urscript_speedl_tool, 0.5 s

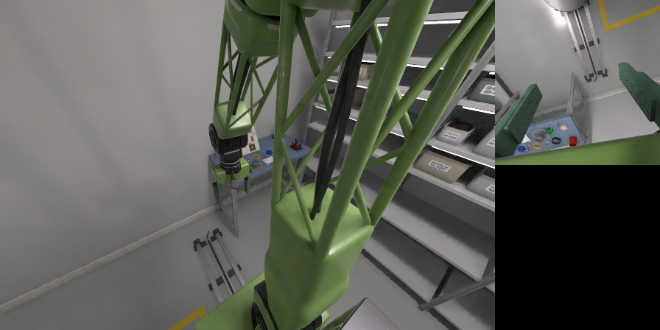R -54 463 419, 0 100 0, -89 0 -46, 104. Base. Camera 939, 0 61 79, 100 0 0

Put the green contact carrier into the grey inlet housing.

speedl(in_tool([0.000, 0.000, 0.000, 0.00, 0.00, 0.00]), a=5)
rq_move(0)
set_base([0.035, 0.000, -0.095])
